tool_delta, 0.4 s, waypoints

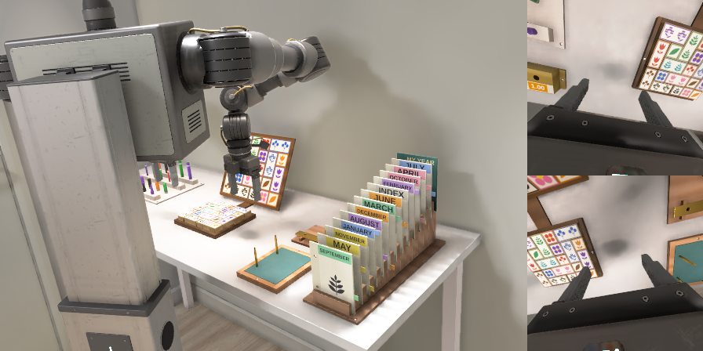R -110 520 1321, 0 100 0, 72 0 -69, 90. L -391 520 1520, 0 100 0, 72 0 -69, 89. Base. Camera 1452, -4 33 94, 99 11 0

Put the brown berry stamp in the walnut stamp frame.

done
